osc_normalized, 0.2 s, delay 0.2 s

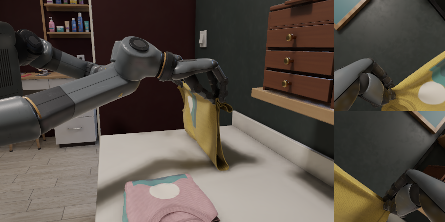R 727 19 189, 54 21 -82, 76 30 58, 0, tips 15 38 124, 24 50 125, 6 52 126, -13 48 121. L 625 274 189, 53 22 -82, -76 -29 -57, 0, tips 16 -37 124, 24 -52 125, 6 -51 126, -13 -48 121. Base. Camera 706 -634 310, -15 96 -24, 99 15 -1

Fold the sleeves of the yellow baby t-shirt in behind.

[-0.095, -0.038, -0.103, -0.008, 0.031, -0.002, 1.00, 0.000, 0.000, 0.000, 0.000, 0.000, 0.000, 0.000, 0.000, 0.000, 0.000, 0.000, 0.000, -0.094, -0.036, -0.103, -0.009, 0.028, 0.000, 1.00, 0.000, 0.000, 0.000, 0.000, 0.000, 0.000, 0.000, 0.000, 0.000, 0.000, 0.000, 0.000, 0.000, 0.000, 0.000]
